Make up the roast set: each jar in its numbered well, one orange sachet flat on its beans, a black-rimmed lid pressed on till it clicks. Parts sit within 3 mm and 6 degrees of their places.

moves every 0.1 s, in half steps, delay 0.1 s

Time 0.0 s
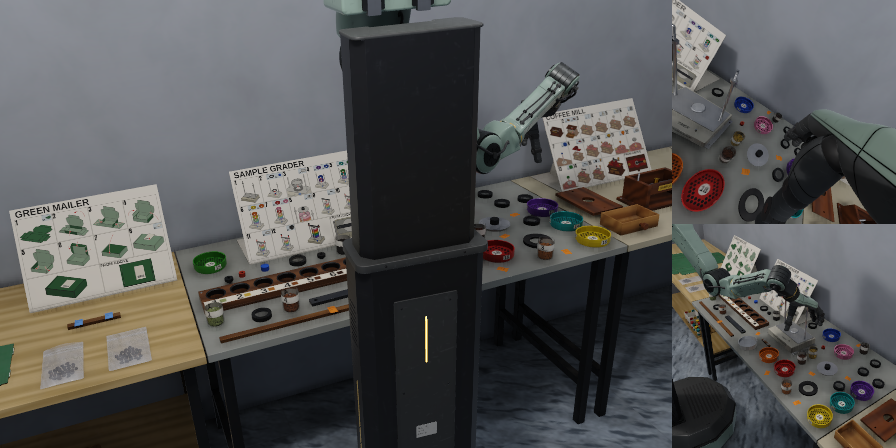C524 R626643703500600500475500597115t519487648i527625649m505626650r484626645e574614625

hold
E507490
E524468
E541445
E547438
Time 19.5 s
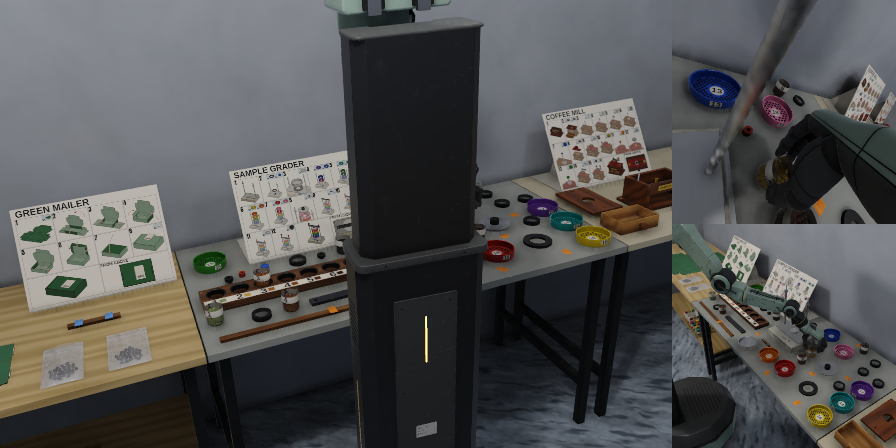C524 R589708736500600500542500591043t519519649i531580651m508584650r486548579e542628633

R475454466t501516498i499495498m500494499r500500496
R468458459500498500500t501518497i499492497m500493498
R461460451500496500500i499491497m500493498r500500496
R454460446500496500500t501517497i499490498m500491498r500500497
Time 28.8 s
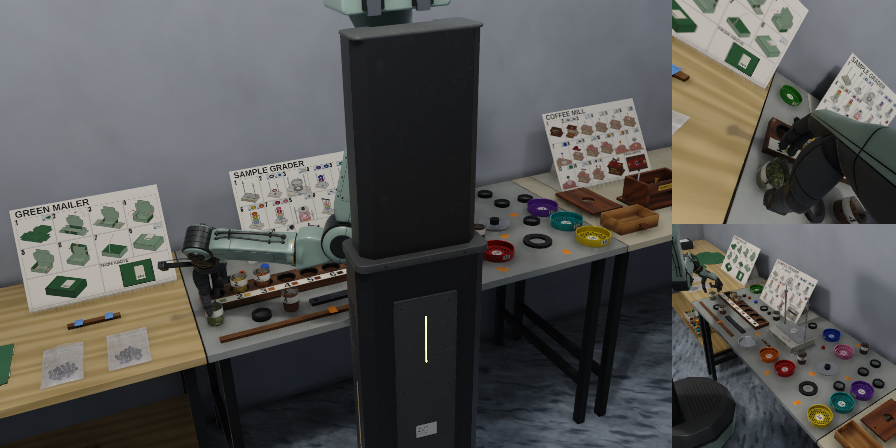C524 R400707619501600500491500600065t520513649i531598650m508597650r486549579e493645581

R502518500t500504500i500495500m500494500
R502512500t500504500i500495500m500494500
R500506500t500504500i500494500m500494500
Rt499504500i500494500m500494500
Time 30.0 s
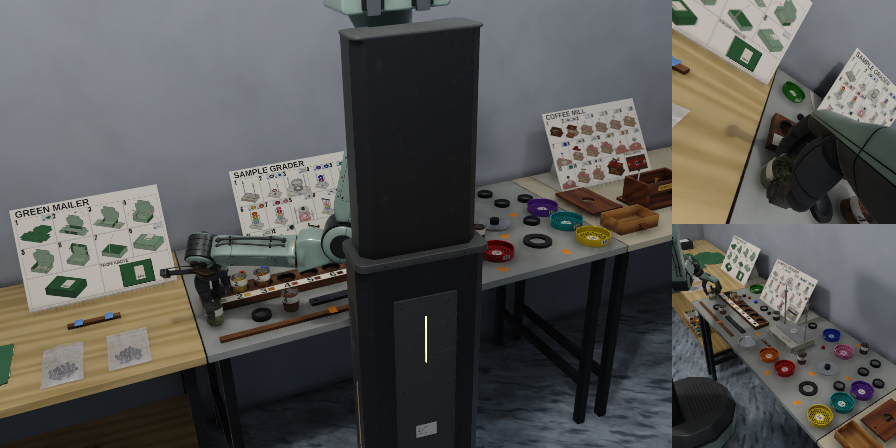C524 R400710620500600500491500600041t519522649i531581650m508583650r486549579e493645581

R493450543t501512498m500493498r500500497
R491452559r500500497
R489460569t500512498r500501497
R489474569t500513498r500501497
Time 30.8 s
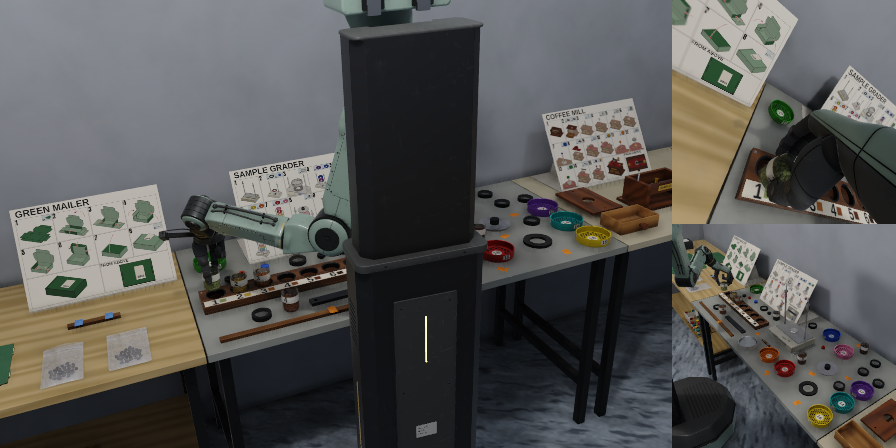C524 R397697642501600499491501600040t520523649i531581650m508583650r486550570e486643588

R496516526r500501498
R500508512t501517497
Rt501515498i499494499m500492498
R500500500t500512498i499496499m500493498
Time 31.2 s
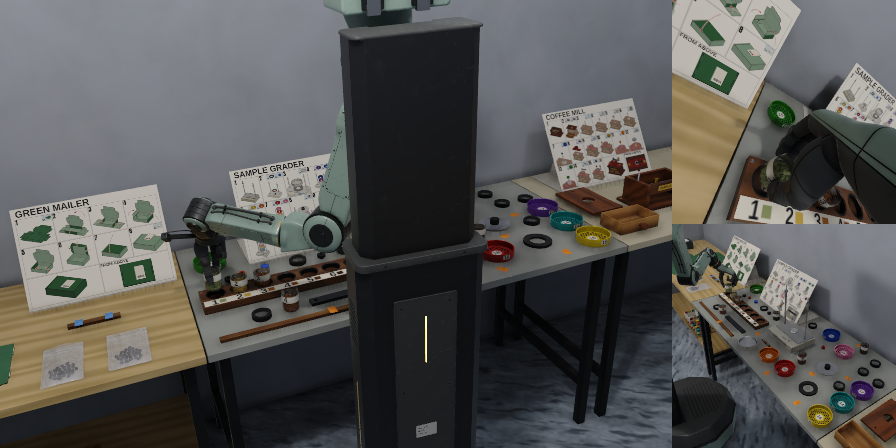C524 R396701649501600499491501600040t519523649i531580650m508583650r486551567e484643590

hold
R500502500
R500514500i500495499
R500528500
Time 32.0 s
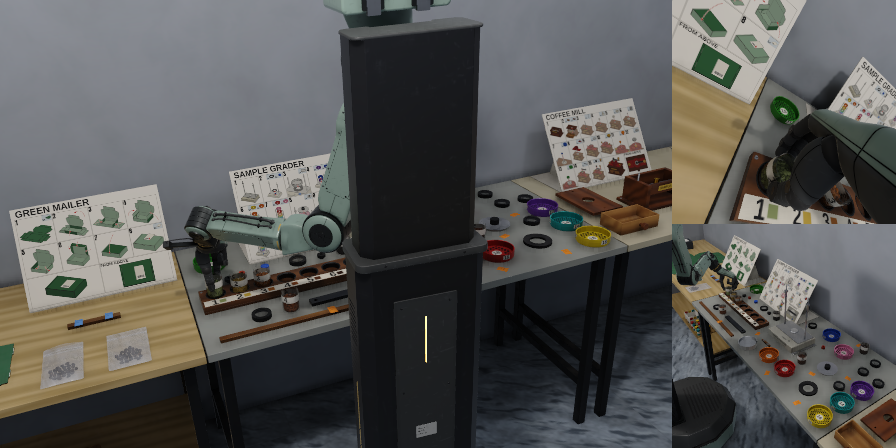C524 R396707649501600500491500600040t519523649i531581650m508583650r486552567e483642590

R500510500
R498506500
Rt501512498
hold
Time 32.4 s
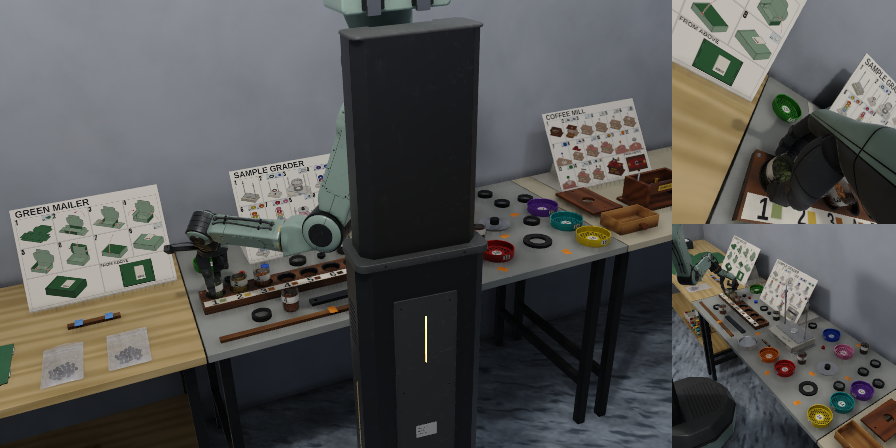C524 R396709649500600500491500600040t519522649i531580650m508583650r486552567e483642590

hold
Rt500506499i499498500m500496499
Rt499500500i500500501m500499500
Rt500499500i500501500m500501500
hold
Rt501500500i500501499m500501500
Rt500499500i500502500m500501500
Rt500495500i500505500m500506500r500500501
Rt500493500i500512500m500510500r500498506
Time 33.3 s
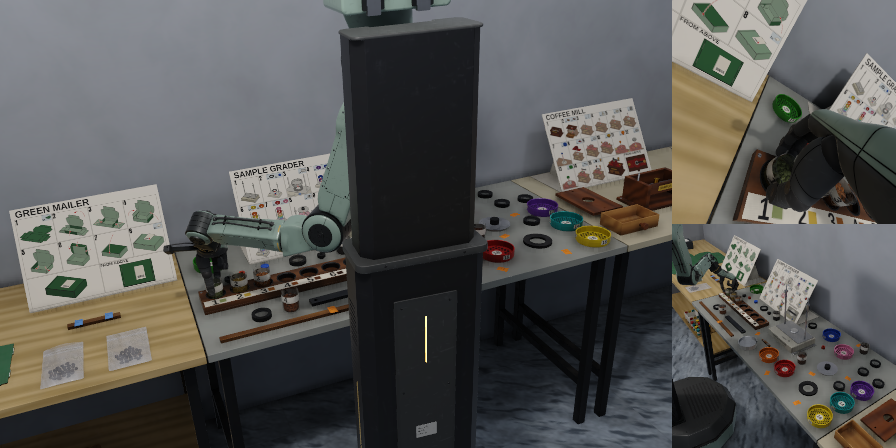C524 R396709649500600500491500600045t519520649i531583650m508585650r486552567e483642590

Rt500492500i500514500m500512500r500497508
Rt500491500i500513500m500511500r500497508
Ri500509500m500508500r500499506
Rt501497500
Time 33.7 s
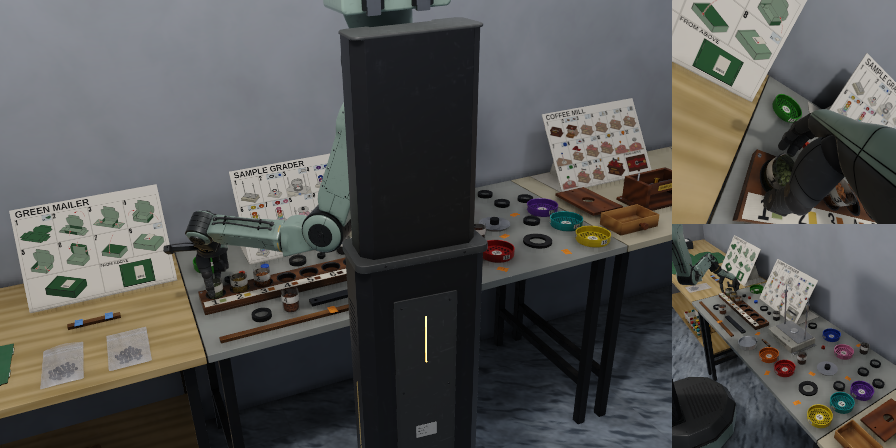C524 R396709649500600500491500600070t519510649i531599650m508599650r486548576e483642590

Rt501500500r500500502
Rt500502500
R502488500r500500501
R502466500t500501500
R504452499500504500500
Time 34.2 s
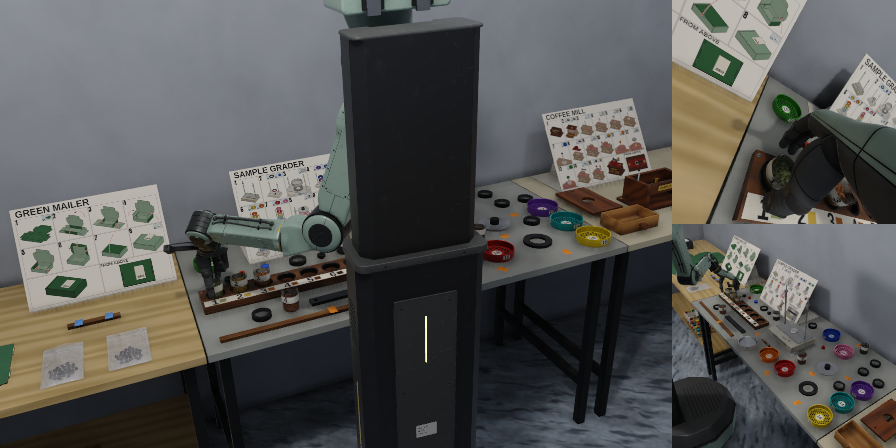C524 R396708649500600500491500600074t519509649i531602650m509602650r486548579e483642590

R513450496500508500500
R530462491500514500500
R553478484500518500500
R574488477500520500500
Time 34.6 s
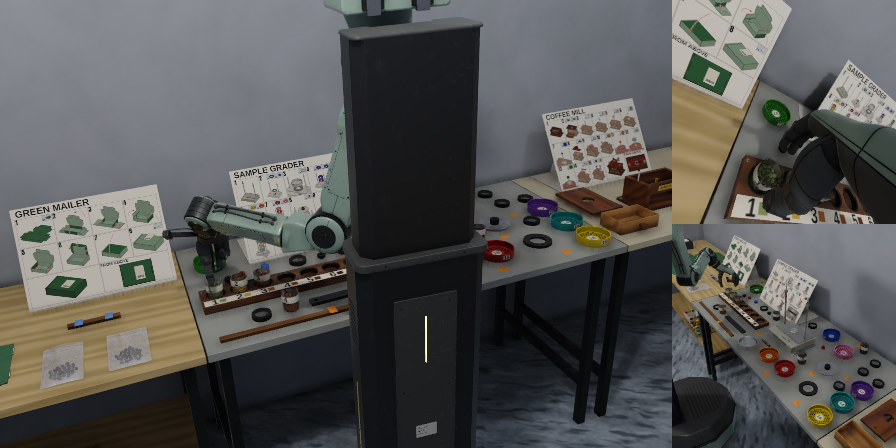C524 R399698648500600500497500600073t519509649i531602650m509602650r486548579e486643589

R592494472500524498500
R598496471500526498500
R600500471498526498500
R600502471498526498500
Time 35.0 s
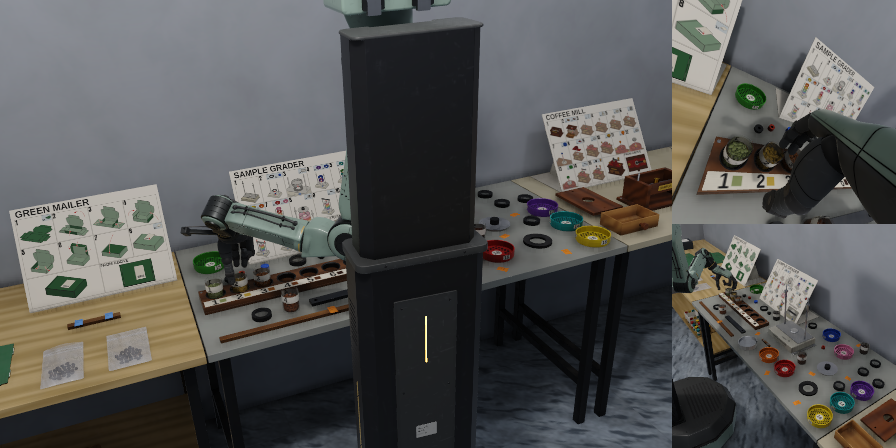C524 R420696641499600501517500599073t519509649i531602650m508602650r486548579e503647583

R600502469500526498500
R594502470500524498500
R585504475498520498500
R568506480498516498500
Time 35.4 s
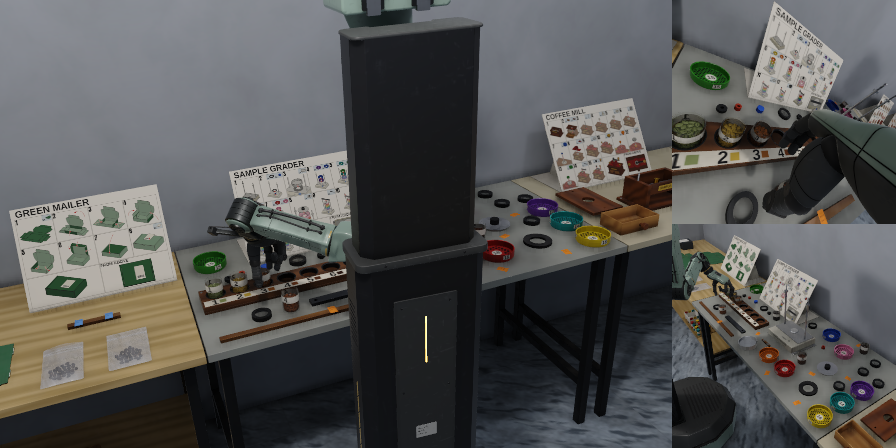C524 R439696635499600501533500594073t519509649i531602650m508602650r486548579e515648579

R549504485498512498500
R528504492498508498500
R511502498
hold
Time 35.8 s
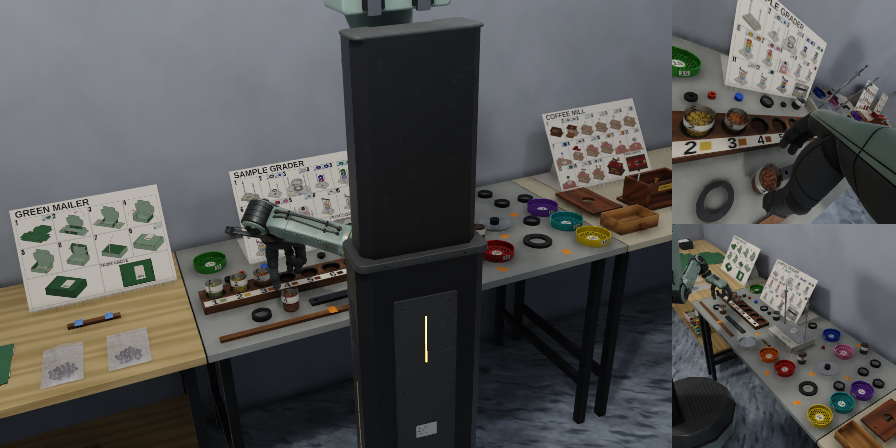C524 R450697632499600500542500591073t519509649i531602650m508602650r486548580e523647576

hold
R502522500t500501500i500498500m500498500
R504542503t500505500i500495500m500495500
R502548502i500495500m500495500
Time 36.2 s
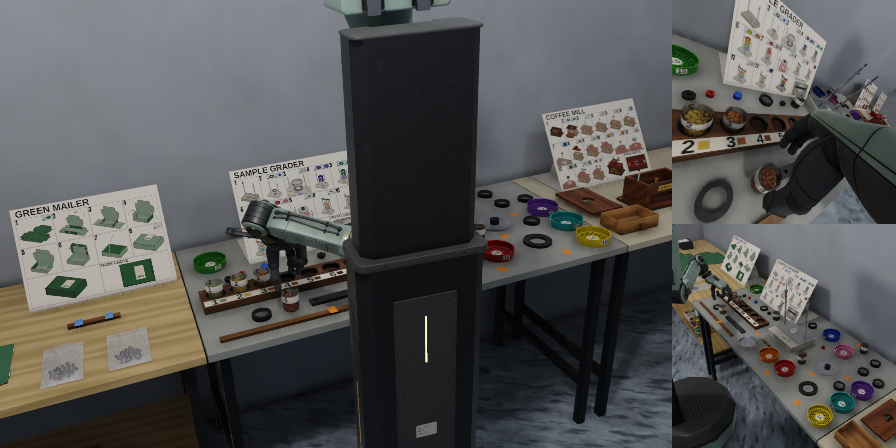C524 R451699632500600500542500591073t519510649i531602650m508602650r486548579e523647576

R500544502t500504500i500495500m500494500
R500536500t500504500i500495500m500494500
R500528500t500504500i500495500m500494500
R500518500t500504500i500495500m500494499
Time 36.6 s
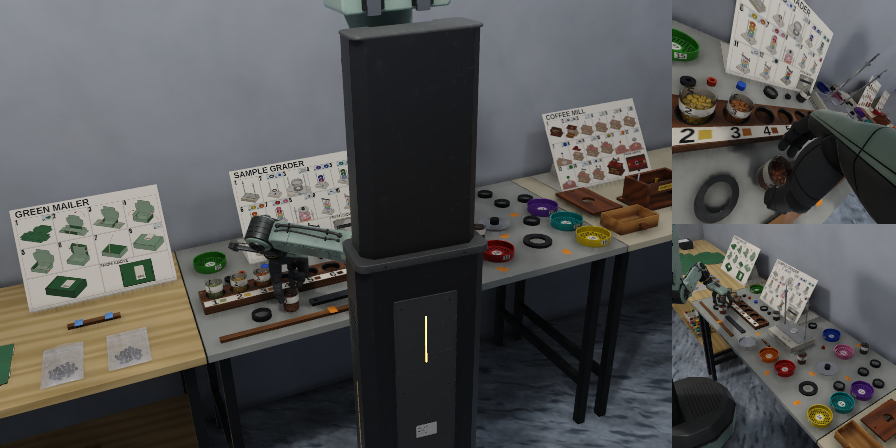C524 R451709632500600499542500591061t520515649i531595650m508594650r486548580e524647576

R502512500t500504500i500495500m500494500
Rt500504500i500495500m500494500
Rt500504500i500495500m500495500
Rt500505500i500495500m500494500
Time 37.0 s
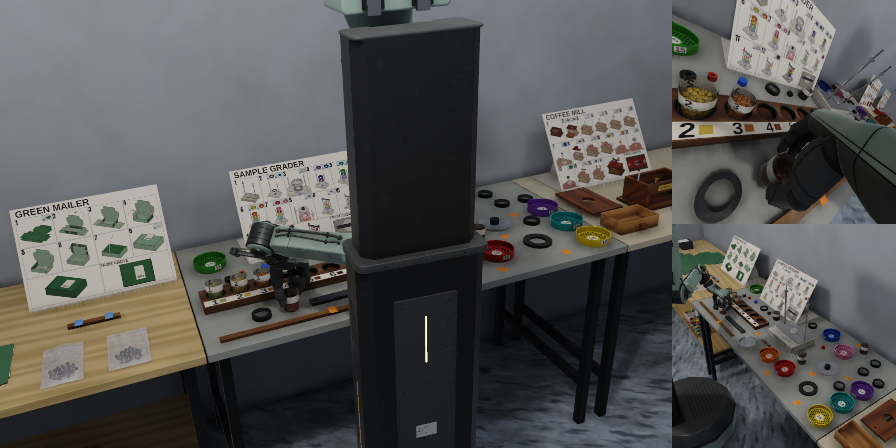C524 R451712632500600499542500591048t520520649i531589650m508587650r486548580e524647576

Rt500505500i500495500m500494500
Rt499500500i500495500m500500499
Ri500495500
R500496500t500503499i499500500m500497499
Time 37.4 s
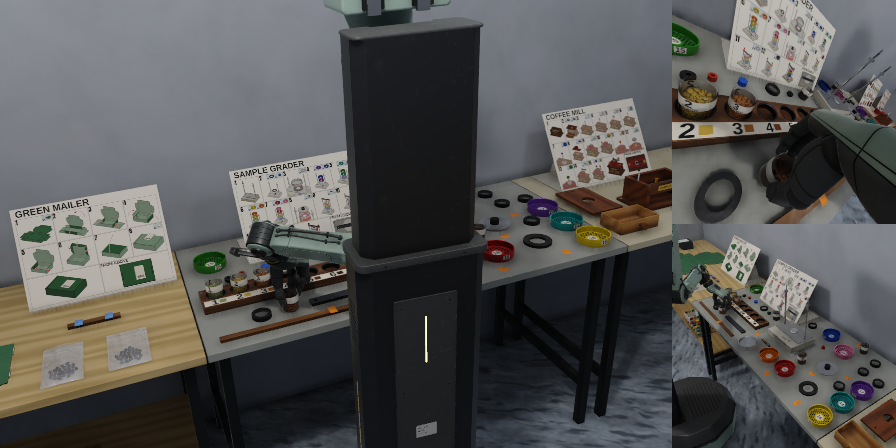C524 R451712632500600500542500591043t520521649i531583650m508584651r486548580e524647576

R500478502500496500500t501510498i499498499m500494499r500500499
R498458510500492500500t502516498i499496499m499492499r500500496
R495446532500488500500t501518497i499493498m499491497
R492442553500482500500m499490497r500500496
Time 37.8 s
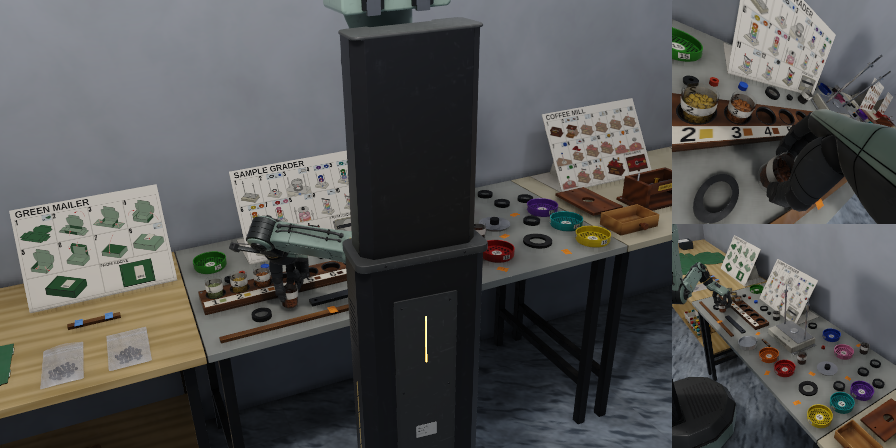C524 R451707633500600500539500592041t520523649i530582650m508583650r486548578e524647576

R487446569502478500500i499492498m500490497r500500497
R486456579502476500500r500501497
R488476579502476500500r500501497
R488496575502478500500
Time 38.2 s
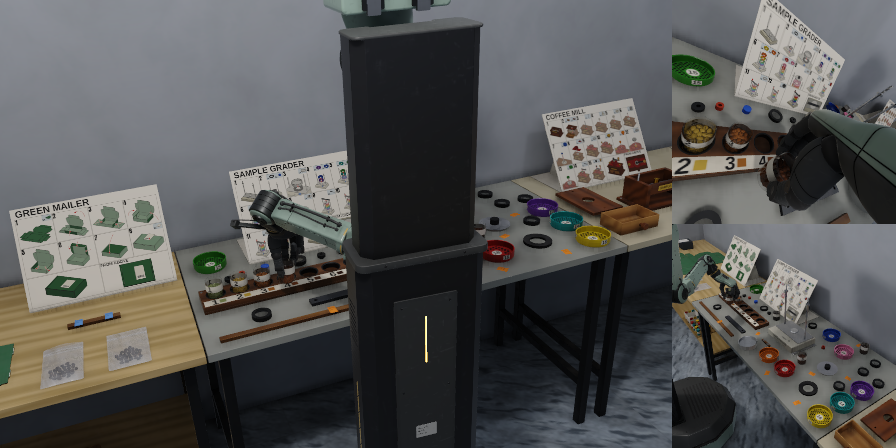C524 R449695648500600499524501597040t520523649i530582650m508583650r486549573e520647576

R490518565502480500500r500501497
R489530559502482500500
R491530543502486500500r500501497
R493522529502492500500
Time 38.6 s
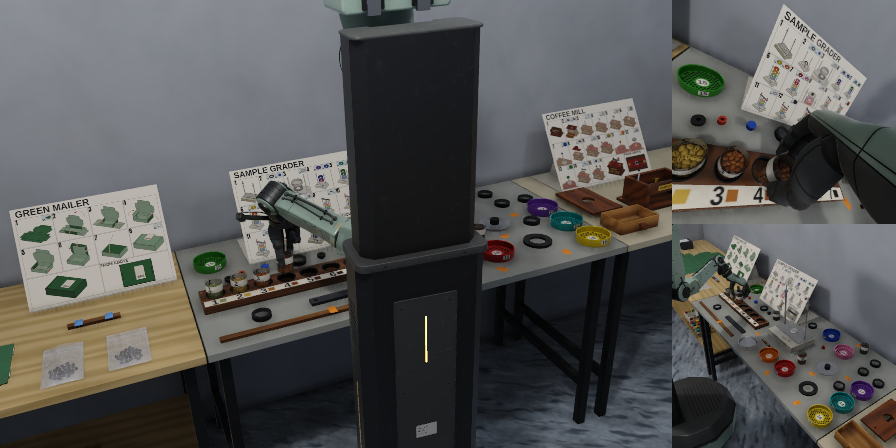C524 R446698663500600499508501600040t520523649i530582650m508583650r486550570e515648579

R498514514502496500500
Rr500501499
hold
hold
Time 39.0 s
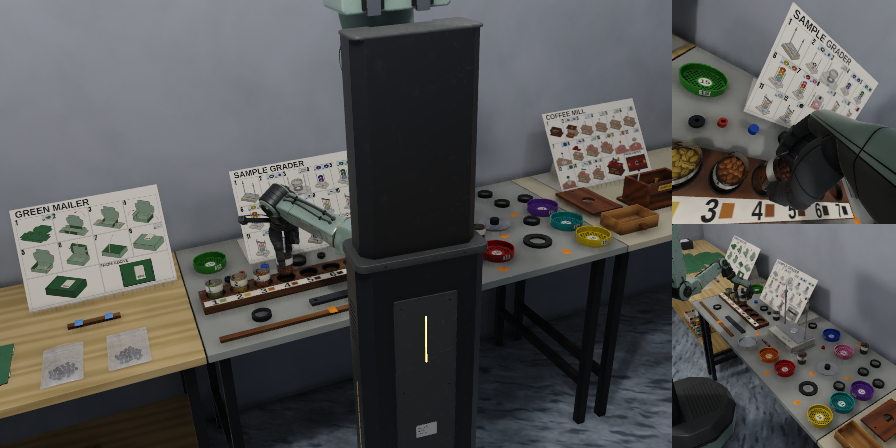C524 R446701667501600500504500600040t520523649i530582650m508583650r486551568e513648580

R498516500
R498530500
R498530500
R498524500
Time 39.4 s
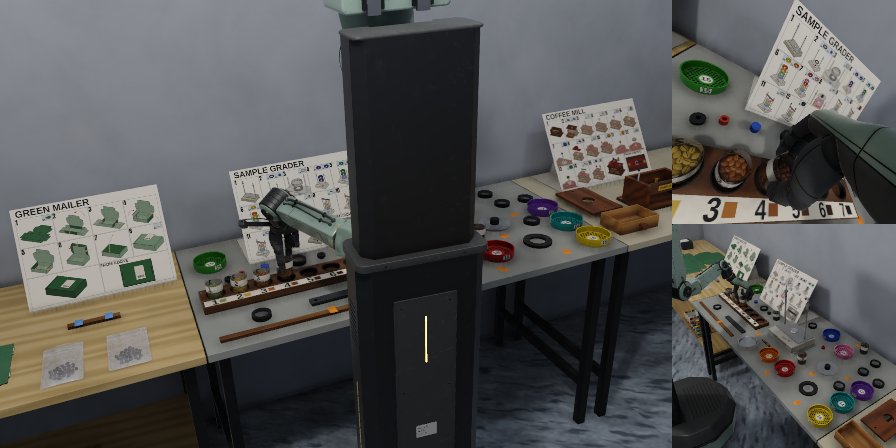C524 R445705667501600500504500600040t520523649i530582650m508583650r486551567e513648580

R500518500
R500520500
R496520499
R496510501
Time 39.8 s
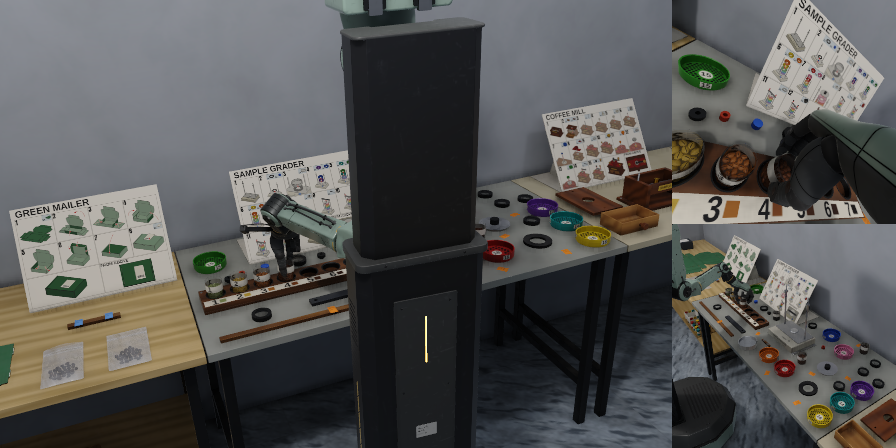C524 R446709667500600500504500600040t519523649i530581650m508583650r486551567e513648580

hold
hold
Rt501509499i500497500m500495499
R500502500t499500500i500499500m500499500
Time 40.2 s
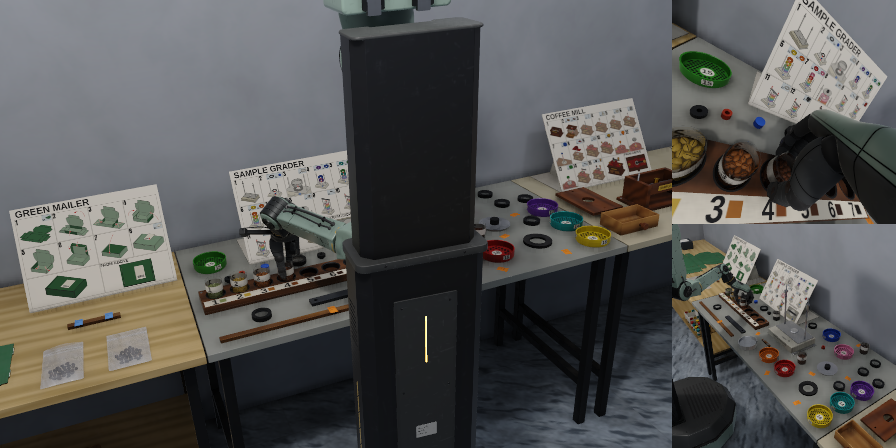C524 R445710667501600500504500600040t519523649i530581650m508583650r486551567e513648580

Rt500499500i500501500m500501500
hold
Rt500500499i500501500m500501500
R500500500t500499500i500501500m500501500
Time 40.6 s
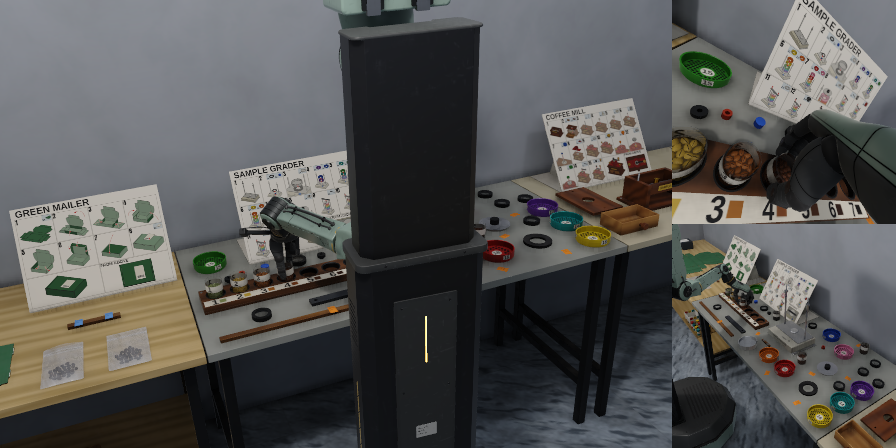C524 R445710667500600500504500600043t519521649i531582650m508584650r486551567e513648580

Rt500495500i500505500m500505500r500500501
Rt500493500i500511500m500511500r500498506
Rt500491500i500514500m500512500r501497508
Rt501491500i500513500m500512500r500497508
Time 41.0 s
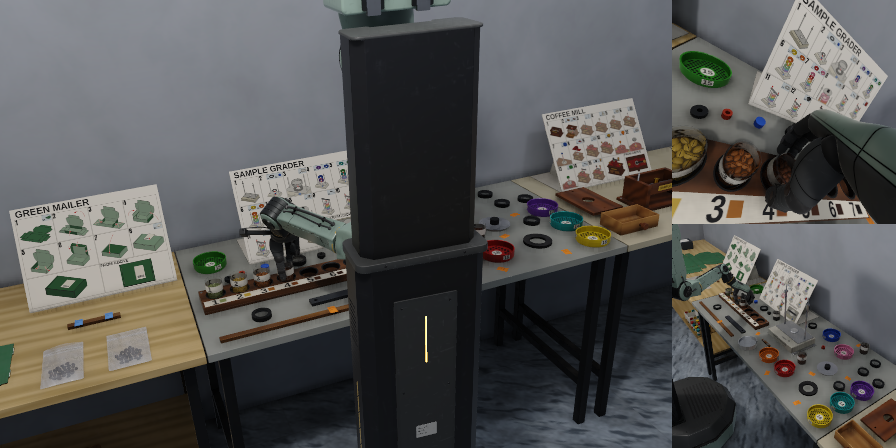C524 R445710667500600500504500600057t519515648i531591650m508593650r486550571e513648580

Ri500509500r500499506
Rt500498500i500505500r500500504
Rt500501500m500502500
hold
R500488500r500500501
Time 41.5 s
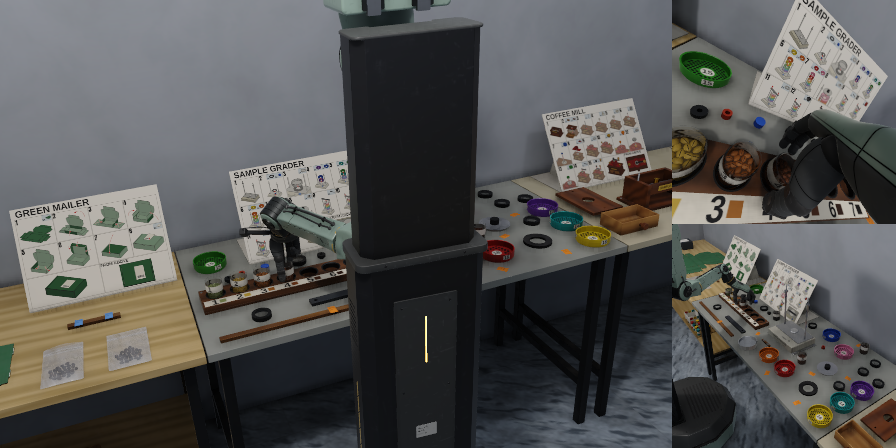C524 R445710667500600500504500600074t519509649i531602650m508602650r487548579e513648580

R500464500
R512452502
R533454507500498500500
R557458513
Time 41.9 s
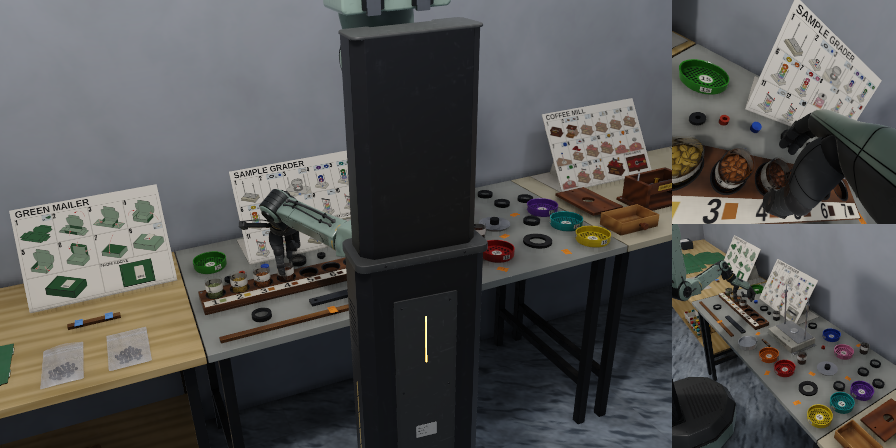C524 R446703667500600500504500600074t519510649i531602650m508603650r487548580e514648579

R580458521500498500500
R591462525500498500500
R597466525500498500500
R599472526
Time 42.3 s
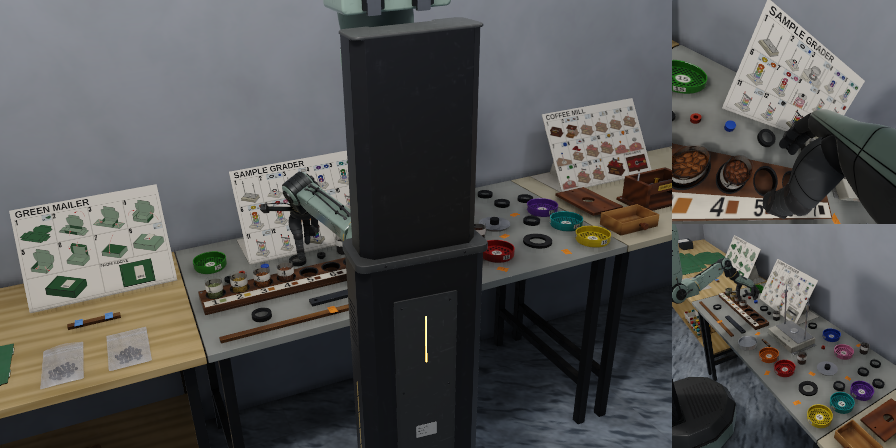C524 R462694671499600500502500600074t519510649i531602650m508603650r487548580e518647573

R599476528500498498500
R599480528
R599486528
R597492527500500498500
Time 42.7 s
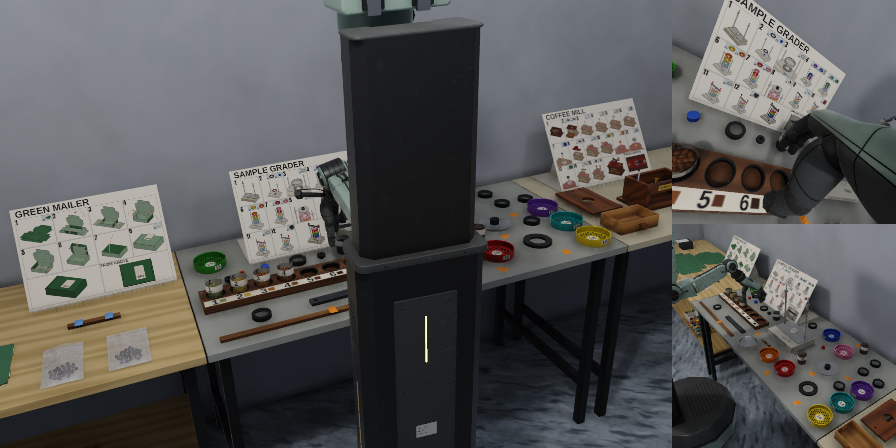C524 R485688677499600499500501600074t519510649i531602650m508603650r487548580e518647568

R597496529500498498500
R599500530
R601504530
R600508532500498498500
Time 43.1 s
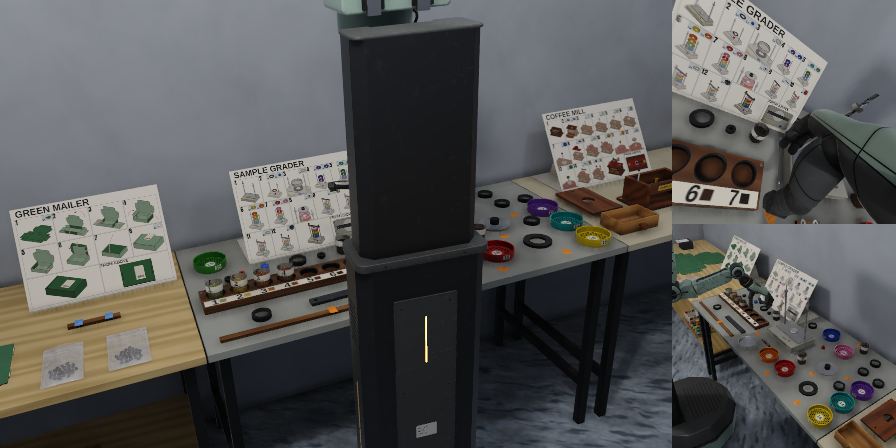C524 R507687684499600499499501600074t519510649i531602650m508603650r487548580e514647570

R600510532
R600512532500498498500
R600512534
R600514534
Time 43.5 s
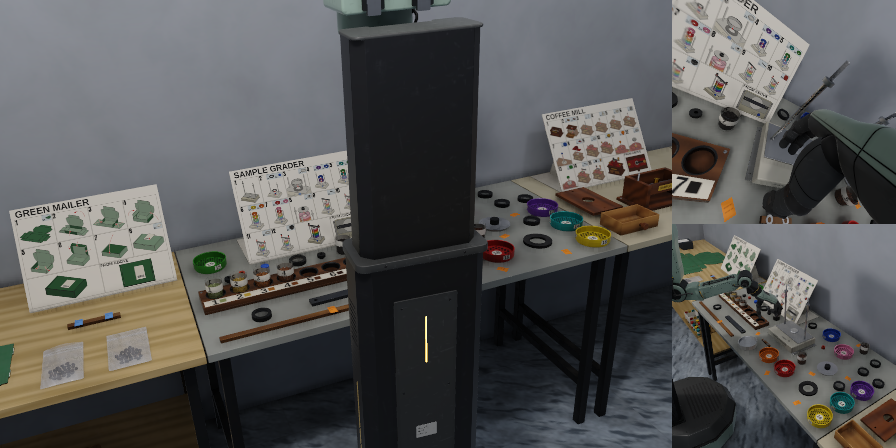C524 R532690692499600500497500600074t519510649i531602650m508603650r487548580e515648582

R598514536500498498500
R598514536
R599512538502498498500
R599512538502498498500
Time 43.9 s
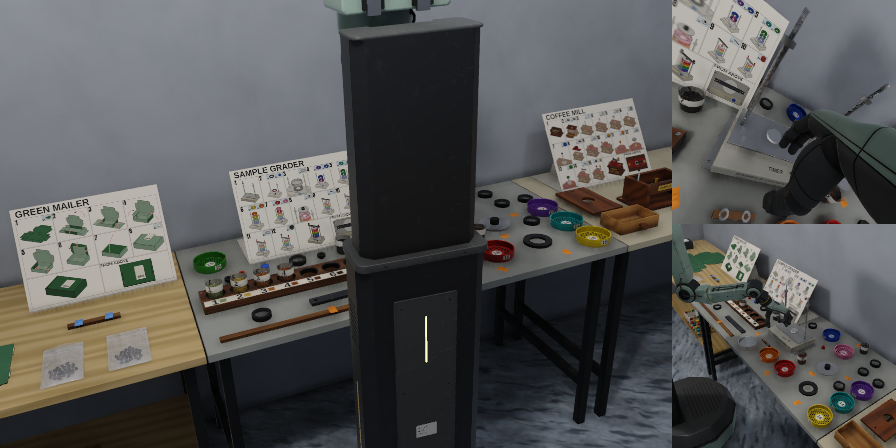C524 R551693699499600499496501600074t519510649i531602650m508603650r487548580e521647592

R597510538500498498500
R597508540500498498500
R597506542500498498500
R593506541500498498500
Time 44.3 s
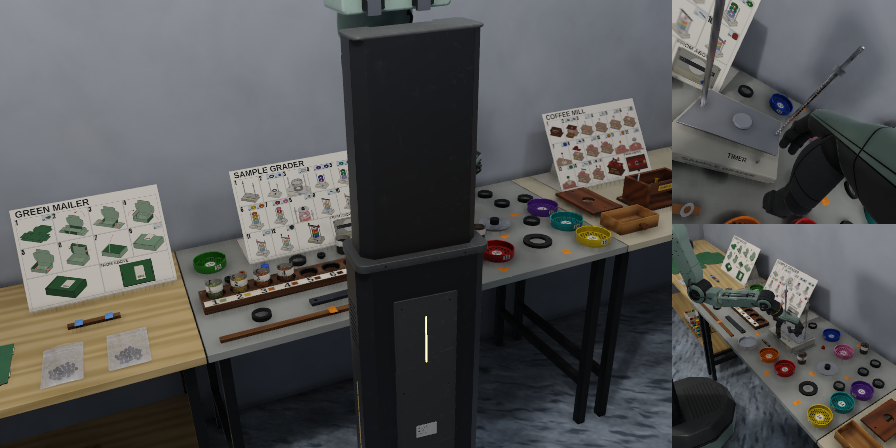C524 R573695707499600500493500600074t519510649i531602650m508603650r487548580e533642607

R585506538500498498500
R570504531500498498500
R549502524
R530502515502498498500
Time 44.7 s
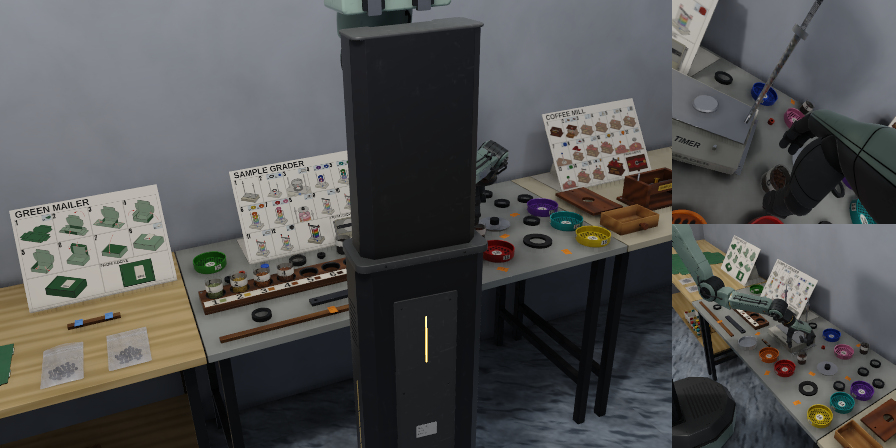C524 R592697716499600499491501600074t519510649i531602650m508603650r487548580e546634619

R513500506
hold
hold
hold
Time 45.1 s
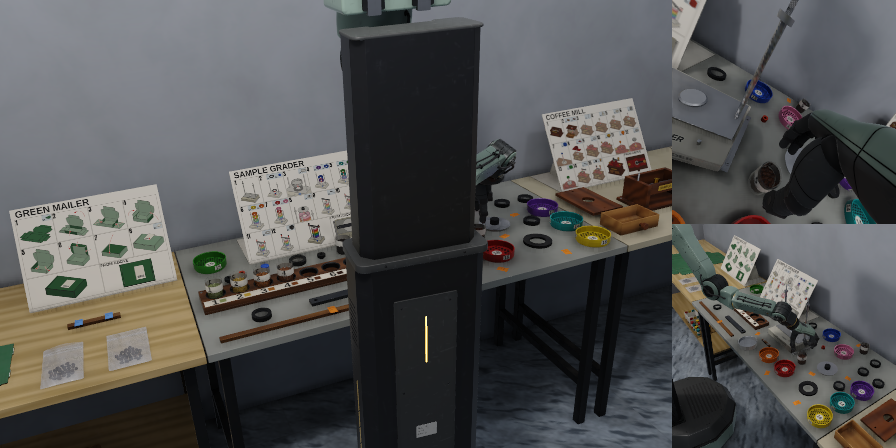C524 R597697718500600500490500600074t519510649i531602650m508603650r487548580e550631622

R497522504t500503500i500497500m500497500
R499542504t500506500i500495500m500495500
R500548502i500495500m500495500
R500544502t500505500i500495500m500495500
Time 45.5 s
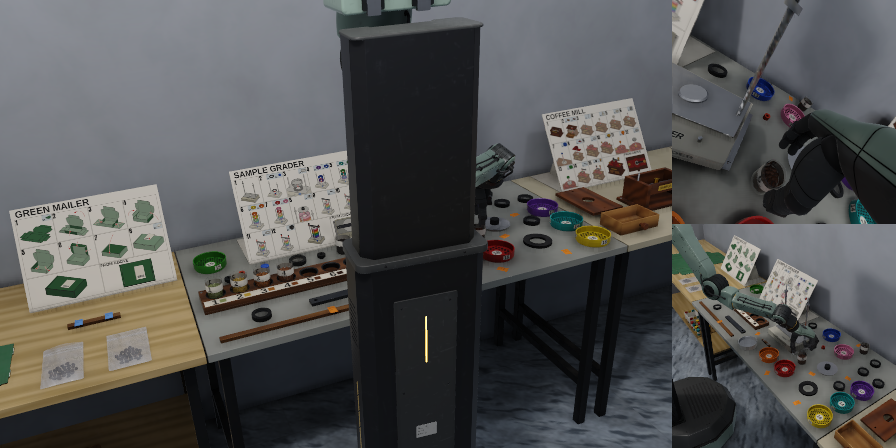C524 R596702718500600500490500600068t520512649i531600650m508600650r487548580e550630623

R498538500t500504500i500495500m500495500
R498528500t500504500i500495500m500494500
R500518500t500504500i500495500m500494499
R500510500t500504500i500495500m500494500
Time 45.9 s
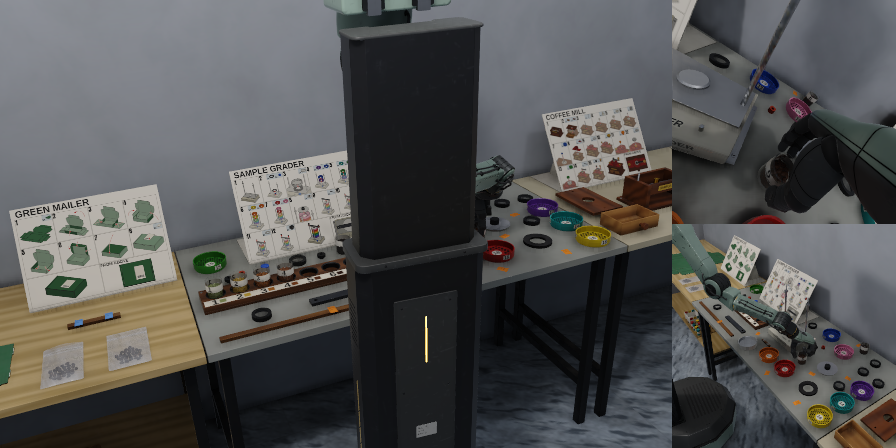C524 R596710718500600500490500600056t520518649i531593650m508593650r487548580e552629625

R500506500t500504500i500495500m500495500
Rt500504500i500495500m500495500
Rt500504500i500495500m500494500
Rt500504500i500495500m500498500
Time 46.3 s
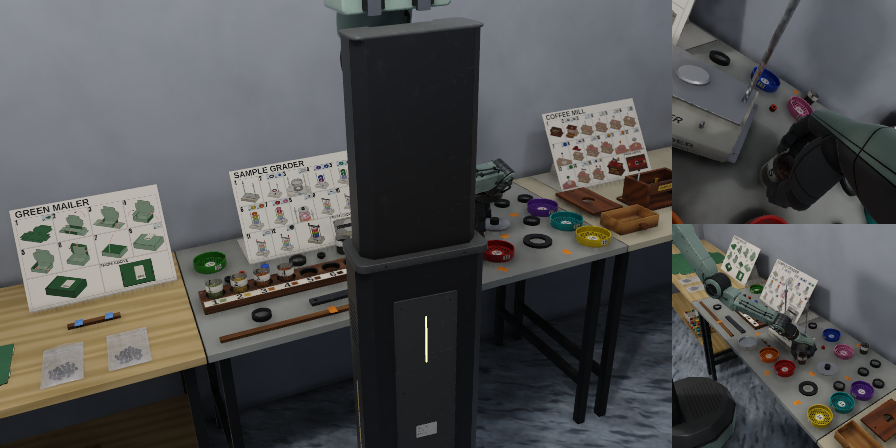C524 R596712718500600500490500600045t520522649i531587650m508587650r487548580e552628625

Rt500499500i500495500m500500499
Ri500498500
R498496500t500507499i500498499m500495499r500500499
R496478497t501514498i499496499m500493499r500500496
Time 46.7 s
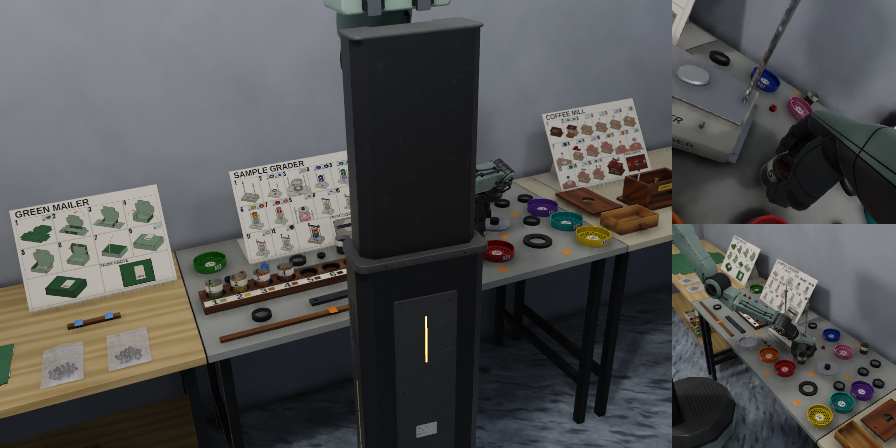C524 R596712718500600500490500600043t520521649i531582650m508586650r487548580e552628625

R489456494t501518497i499494498m500492498
R473446490i499493498m500492497r500500496
R458448483i499492498m500491497r500500497
R449448478r500500497
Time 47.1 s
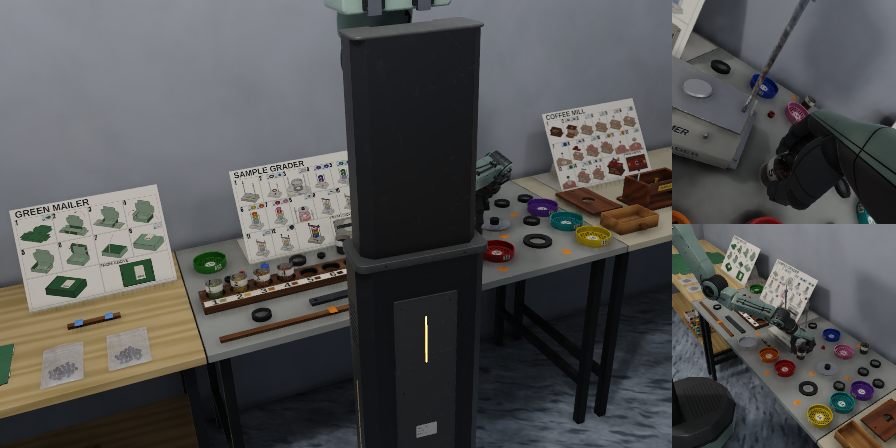C524 R593704717500600500490500600040t520524649i531582650m508584650r487548576e548632621

R437448474i499493499r500501497
R426448470
R418452467r500501497
R410458466498500502500
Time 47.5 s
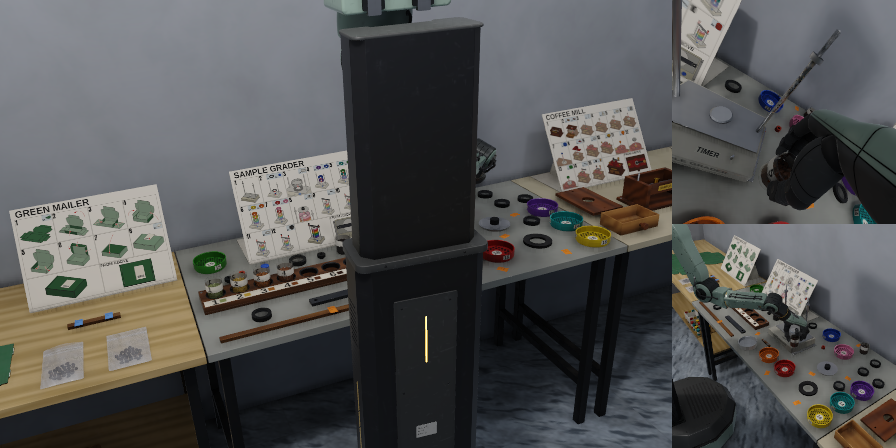C524 R580692711501600501491499600040t520524649i531582650m508584650r487549572e537640611

R406468465r500501497
R404474465
R402480464
R402488464r500502499
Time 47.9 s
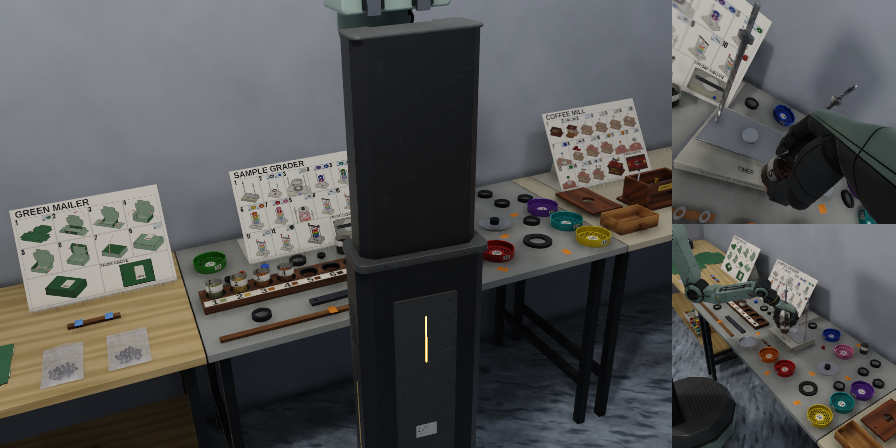C524 R559684703501600500491500600040t520524649i531582650m508584650r487550568e526645600

R400492466
R400496466
R402500466
R402502466
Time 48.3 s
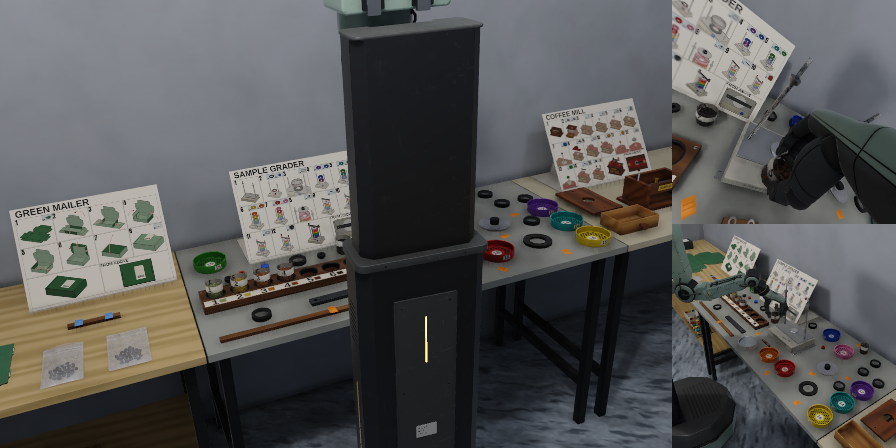C524 R537682696501600500491500600040t520524649i531582650m508584650r487552567e517647588

R402506466
R400508466
R400510468
R402512468
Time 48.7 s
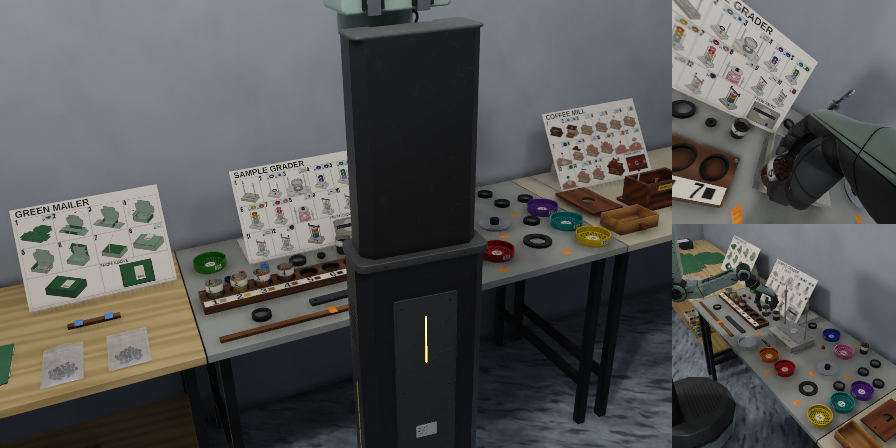C524 R515683688501600500491500600040t520524649i531582650m508584650r487552567e514648576

R401514470
R401518470
R403522471
R403526473
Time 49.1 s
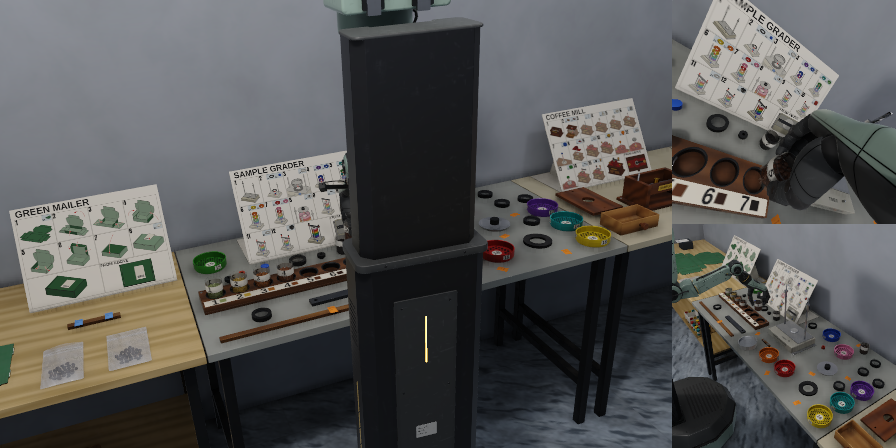C524 R493686681501600500491500600040t520524649i531582650m508584650r487552567e516647569

R405532475
R408538477
R420542481
R438542484
